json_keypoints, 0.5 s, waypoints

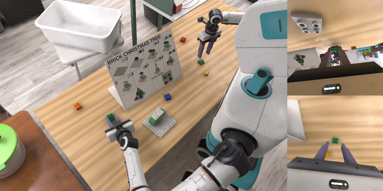R 350 -434 81, 0 0 -100, -49 -87 0, 54. L 592 196 29, 75 -44 -50, 50 86 0, 31. Base. Camera 168 575 1001, 30 -49 -82, -86 -51 0
{"right": {"points": [349.8, -434.6, 200.9, 367.7, -402.2, 81.0, 331.8, -466.7, 80.9]}, "left": {"points": [502.4, 248.2, 88.7, 605.2, 217.7, 29.2, 579.7, 173.8, 29.2]}, "base": [0.0, 0.0, 0.000]}

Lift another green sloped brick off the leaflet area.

{"right": {"points": [349.9, -435.0, 201.2, 367.2, -402.3, 81.3, 332.3, -467.3, 81.2]}, "left": {"points": [502.5, 247.5, 78.0, 597.7, 204.1, 18.4, 587.7, 186.8, 18.3]}, "base": [-0.1, 0.0, 0.000]}
